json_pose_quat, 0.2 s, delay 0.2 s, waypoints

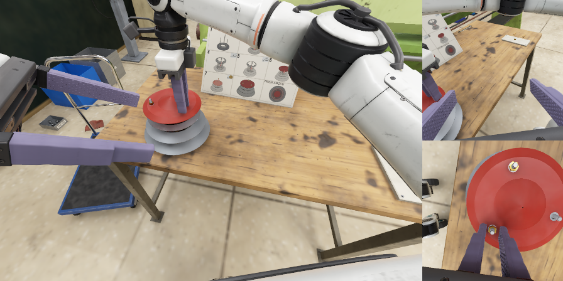R 558 18 160, -1 0 -100, 96 -27 0, 22. L 349 78 298, 21 -83 -52, -95 -29 8, 128. Base. Camera 146 -10 475, 64 -8 -76, -13 -99 0
{"right": {"position": [0.558, 0.018, 0.160], "rotation": [0.000, -0.798, -0.603, 0.003], "gripper": 0.022}, "left": {"position": [0.349, 0.078, 0.298], "rotation": [0.318, 0.711, -0.505, 0.370], "gripper": 0.128}, "base": [0.000, 0.000, 0.000]}

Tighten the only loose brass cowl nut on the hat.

{"right": {"position": [0.558, 0.019, 0.158], "rotation": [0.001, -0.587, -0.810, 0.001], "gripper": 0.021}, "left": {"position": [0.348, 0.079, 0.298]}}
